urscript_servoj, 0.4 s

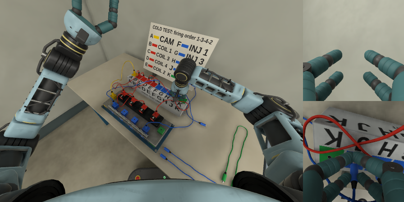R joints 66 40 -67 106 57 -100 -7, 511 -168 954, 26 -12 -96, 43 90 0, 0, tips 18 -5 129, 19 4 129, -19 12 131, -19 -10 131. L joints 41 46 -25 120 -5 6 91, 506 104 1362, 44 -67 60, 16 -60 -78, 30, tips 19 23 131, 19 -24 131, -19 -24 131, -19 23 131. Torso joints 706. Base. Head -2 52. Camera 129 -2 1399, 61 -2 -79, -4 -100 0
servoj([1.1492, 0.6919, -1.1641, 1.8544, 0.9953, -1.7453, -0.1149]) # right
rq_move(255) # right
set_thumb([0.018, -0.005, 0.129]) # right
set_index([0.019, 0.004, 0.129]) # right
set_middle([-0.019, 0.012, 0.131]) # right
set_ring([-0.019, -0.010, 0.131]) # right
servoj([0.7190, 0.8003, -0.4365, 2.0978, -0.0786, 0.1109, 1.5918]) # left
rq_move(186) # left
set_thumb([0.019, 0.023, 0.131]) # left
set_index([0.019, -0.024, 0.131]) # left
set_middle([-0.019, -0.024, 0.131]) # left
set_ring([-0.019, 0.023, 0.131]) # left
set_torso([0.706])
set_base([0.000, 0.000, 0.0000])
set_head([-0.0355, 0.9090])

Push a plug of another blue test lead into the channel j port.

servoj([1.1249, 0.6936, -1.1789, 1.8553, 0.9729, -1.7220, -0.1077]) # right
set_thumb([0.018, 0.019, 0.113]) # right
set_index([0.019, -0.031, 0.099]) # right
set_middle([-0.019, -0.031, 0.098]) # right
set_ring([-0.019, 0.032, 0.098]) # right
servoj([0.7219, 0.7987, -0.4395, 2.0939, -0.0791, 0.1117, 1.5917]) # left
rq_move(185) # left
set_middle([-0.019, -0.023, 0.131]) # left
set_base([0.000, 0.000, -0.0003])
set_head([-0.0343, 0.9090])
